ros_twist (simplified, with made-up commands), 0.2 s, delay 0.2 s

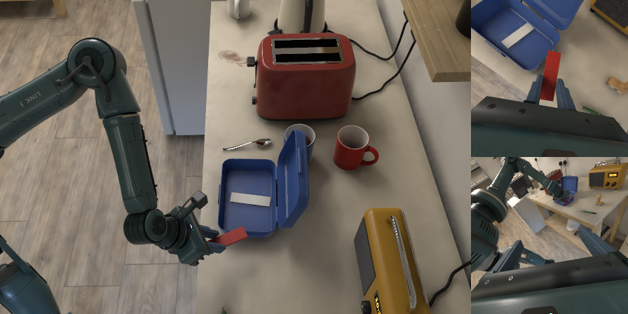R 447 -47 318, -28 89 -36, 96 24 -17, 110. L 420 512 86, 22 56 -80, 93 -36 1, 27. Camera 771 255 961, -44 41 -80, 71 70 -3

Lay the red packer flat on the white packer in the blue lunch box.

right_twist: {linear: {x: 0.000, y: 0.000, z: 0.000}, angular: {x: 0.00, y: 0.00, z: 0.00}}
right_gripper: {position: 0.110}
left_twist: {linear: {x: -0.063, y: 0.131, z: 0.018}, angular: {x: 0.00, y: 0.04, z: -0.66}}
left_gripper: {position: 0.000}
